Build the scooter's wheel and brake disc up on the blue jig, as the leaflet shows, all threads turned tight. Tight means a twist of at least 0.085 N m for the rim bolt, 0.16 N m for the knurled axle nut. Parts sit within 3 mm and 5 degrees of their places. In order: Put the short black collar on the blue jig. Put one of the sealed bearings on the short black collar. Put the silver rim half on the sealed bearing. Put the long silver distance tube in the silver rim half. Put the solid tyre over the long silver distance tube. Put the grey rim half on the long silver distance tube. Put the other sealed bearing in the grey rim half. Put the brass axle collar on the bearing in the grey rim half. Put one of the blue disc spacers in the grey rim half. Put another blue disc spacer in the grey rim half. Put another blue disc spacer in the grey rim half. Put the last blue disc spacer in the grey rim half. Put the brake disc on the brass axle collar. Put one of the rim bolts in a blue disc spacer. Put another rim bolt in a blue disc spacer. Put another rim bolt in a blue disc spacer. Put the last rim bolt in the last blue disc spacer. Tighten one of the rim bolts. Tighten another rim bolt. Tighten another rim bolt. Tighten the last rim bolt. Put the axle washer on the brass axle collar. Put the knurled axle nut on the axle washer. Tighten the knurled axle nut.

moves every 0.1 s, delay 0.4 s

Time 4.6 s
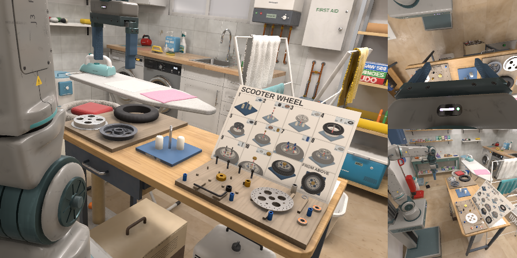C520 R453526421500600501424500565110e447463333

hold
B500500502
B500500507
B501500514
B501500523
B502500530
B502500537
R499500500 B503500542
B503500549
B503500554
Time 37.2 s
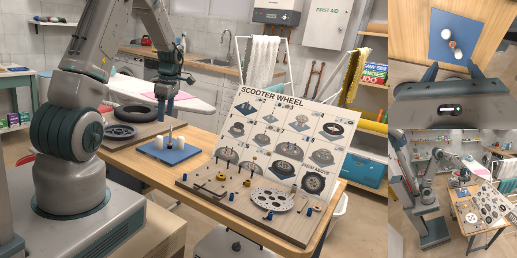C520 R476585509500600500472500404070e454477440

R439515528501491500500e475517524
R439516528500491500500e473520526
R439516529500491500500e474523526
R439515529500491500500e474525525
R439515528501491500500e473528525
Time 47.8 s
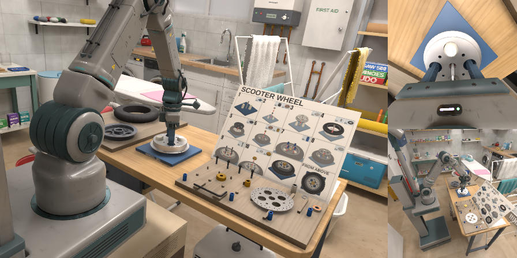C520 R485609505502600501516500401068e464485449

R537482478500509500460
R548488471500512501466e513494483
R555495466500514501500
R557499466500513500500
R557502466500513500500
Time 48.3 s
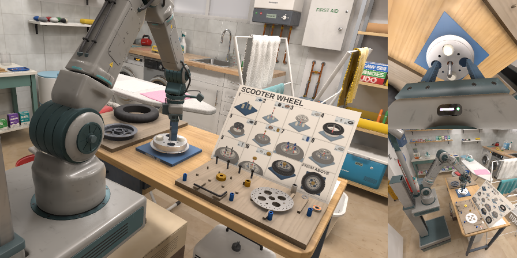C520 R489600503502600501512500401060e464481443

R557504465500514500500
R557505465500514500500
R557505466500513500500
R557505466500513500500e527513494
R556505465500513500500e527514494
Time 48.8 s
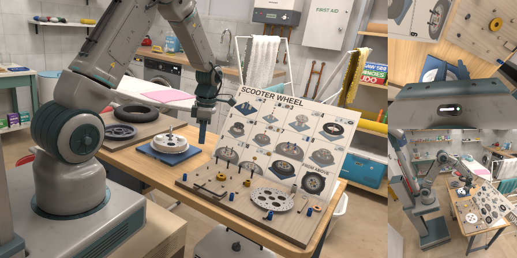C520 R516597486501600501490501401026e473480435

R556505466500513500500e529516493
R557505466500514500500e531519492
R558505466500514500500e532522492
R556505466500513500500
R551504468500513500500
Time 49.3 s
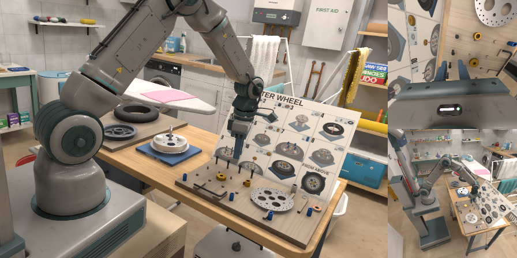C520 R545600468501600500466501406026e487486431

R544504472500513500500
R533503480500511500500
R522502487500508500500
R512501493
hold
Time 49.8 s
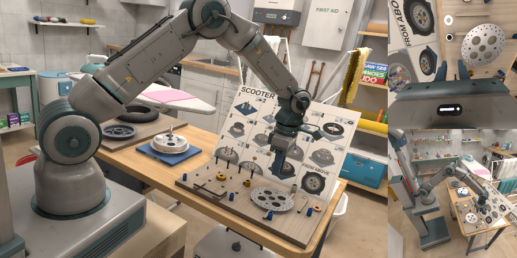C520 R574602451500600500445500417026e504497426

hold
hold
hold
R500506501
R500513502
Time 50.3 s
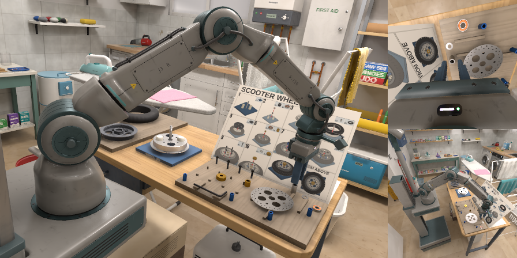C520 R585603444499600500435500424026e510504424

R500516502
R500514501
R499509500
hold
R500501500
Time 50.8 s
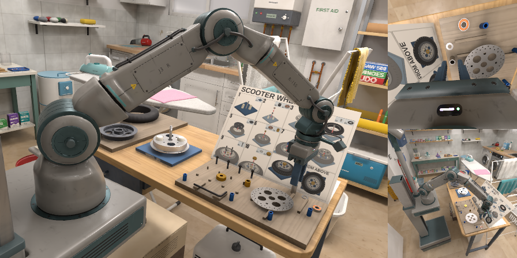C520 R585606445500600500435500424026e511505424

hold
R500500500500501500474
hold
hold
hold
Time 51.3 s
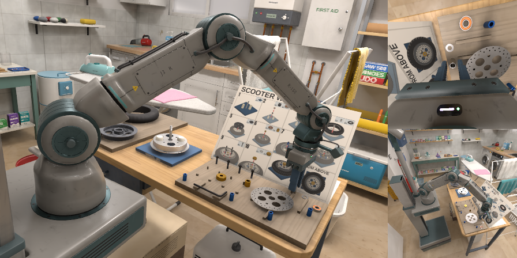C520 R584610445500600500435500424026e512506424

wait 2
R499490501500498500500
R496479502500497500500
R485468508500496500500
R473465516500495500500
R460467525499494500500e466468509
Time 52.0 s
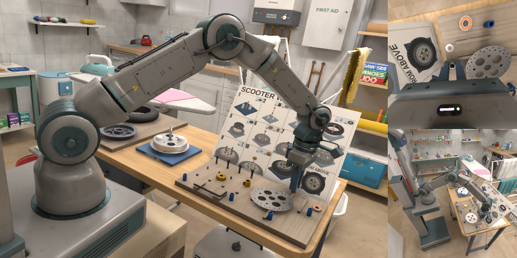C520 R584610445500600500435500424015e512507425

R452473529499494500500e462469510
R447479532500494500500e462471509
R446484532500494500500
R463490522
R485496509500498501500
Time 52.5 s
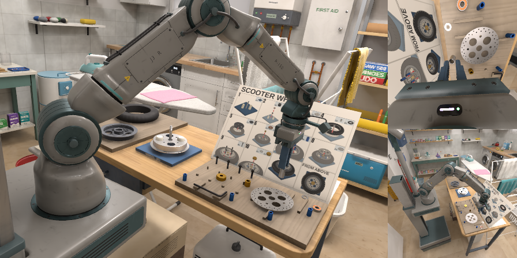C520 R572594453500600500442500419008e502495425

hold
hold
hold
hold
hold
